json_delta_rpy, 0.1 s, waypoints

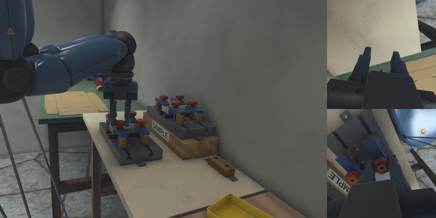R 344 -49 808, 0 -1 -100, -95 32 0, 30. L 399 265 820, 0 0 -100, -86 52 0, 40. Base. Camera 141 -702 1046, 45 85 -27, 89 -45 8

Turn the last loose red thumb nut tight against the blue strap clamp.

{"right": {"position": {"x": -0.1, "y": 0.0, "z": 2.4}, "rotation": {"roll": 0.1, "pitch": 0.1, "yaw": 0.1}, "grip": 0.00}, "left": {"position": {"x": -0.2, "y": 1.2, "z": 0.5}}, "base": {"forward": -0.1, "left": -0.1, "turn_left": 0.0}}
